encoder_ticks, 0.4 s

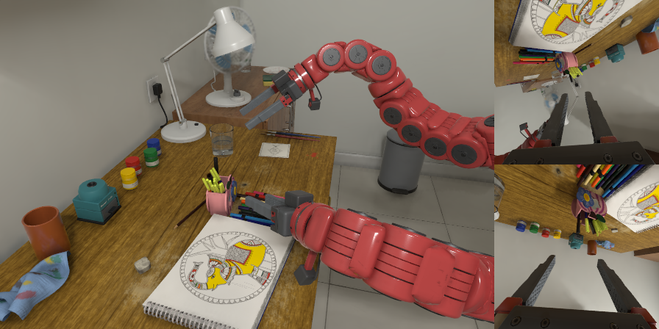R joints 3 21 15 19 52 -30 -23, 814 -217 241, 75 35 -56, -42 91 1, 80. L joints 27 9 -28 27 10 -33 -69, 720 36 184, 68 -66 -30, 73 65 21, 32. Torso joints 552. Camera 595 562 578, 24 -83 -50, -96 -27 -2
2078,2289,2221,2263,2644,1704,1783,80,2353,2149,1732,2351,2163,1676,1268,32,552

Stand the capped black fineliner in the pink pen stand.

done
